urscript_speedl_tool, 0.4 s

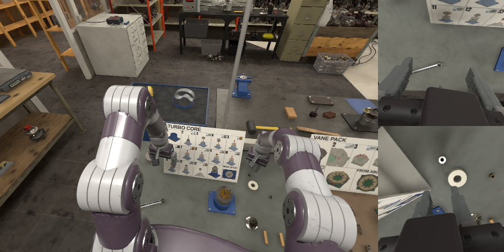R 325 775 459, -1 100 0, 87 1 -50, 34. L -118 693 441, 0 100 1, 96 0 -27, 94. Base. Camera 1787, 0 72 70, 100 0 0

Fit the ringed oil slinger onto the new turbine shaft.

speedl(in_tool([0.066, 0.027, 0.153, 0.00, 0.01, -0.52]), a=5) # right
rq_move(161) # right
speedl(in_tool([0.000, 0.001, 0.000, 0.00, 0.00, 0.00]), a=5) # left
rq_move(0) # left
set_base([0.000, 0.000, 0.000])
